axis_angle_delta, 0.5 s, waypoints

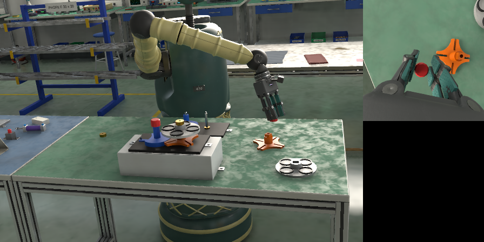R 713 236 84, 32 21 -92, 54 -84 0, 32. Base. Camera 2404 -279 721, -94 7 -34, 11 99 -9

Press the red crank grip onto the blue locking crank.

position: -7.7 -17.8 2.9; rotation: -0.02 0.05 -1.00 10.7; gripper: 2.3
base: 0.0 0.0 0.0
